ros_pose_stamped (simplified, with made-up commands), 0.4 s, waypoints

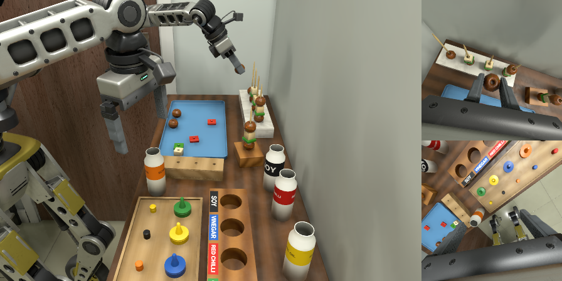R 497 -100 261, 1 9 -100, -24 -97 -9, 110. L 584 437 202, 54 19 -82, 34 -94 1, 31. Base. Camera 743 -558 551, -21 82 -53, 97 25 0
right_pose: {position: {x: 0.4971, y: -0.0995, z: 0.2609}, orientation: {x: -0.992, y: 0.122, z: -0.001, w: 0.046}}
right_gripper: {position: 0.1100}
left_pose: {position: {x: 0.5845, y: 0.4374, z: 0.2018}, orientation: {x: -0.939, y: -0.168, z: -0.295, w: 0.049}}
left_gripper: {position: 0.0309}
base: {forward: 0.0000, left: 0.0000, turn_left: 0.000}

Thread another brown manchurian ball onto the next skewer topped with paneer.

right_pose: {position: {x: 0.4971, y: -0.0997, z: 0.2608}, orientation: {x: -0.991, y: 0.122, z: 0.000, w: 0.046}}
left_pose: {position: {x: 0.5973, y: 0.4493, z: 0.2112}, orientation: {x: -0.939, y: -0.168, z: -0.296, w: 0.052}}
left_gripper: {position: 0.0269}
